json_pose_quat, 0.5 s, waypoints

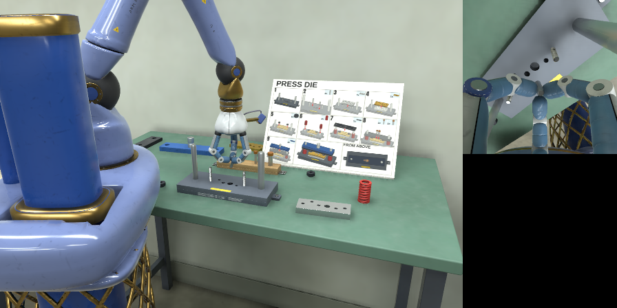R 179 -307 94, 0 1 -100, -99 12 0, 8, tips 0 -12 132, 8 7 132, -12 7 130. Base. Camera -790 -335 469, 94 3 -34, 2 -100 -3
{"arm": {"position": [0.179, -0.307, 0.094], "rotation": [0.004, -0.664, 0.747, 0.003], "gripper": 0.008, "thumb": [0.000, -0.012, 0.132], "index": [0.008, 0.007, 0.132], "middle": [-0.012, 0.007, 0.130]}, "base": [0.000, 0.000, 0.000]}

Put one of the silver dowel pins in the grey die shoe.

{"arm": {"position": [0.194, -0.290, 0.094], "rotation": [0.008, -0.790, 0.613, 0.004], "gripper": 0.000, "thumb": [0.000, -0.009, 0.131], "index": [0.004, 0.002, 0.128], "middle": [-0.009, 0.005, 0.129]}}
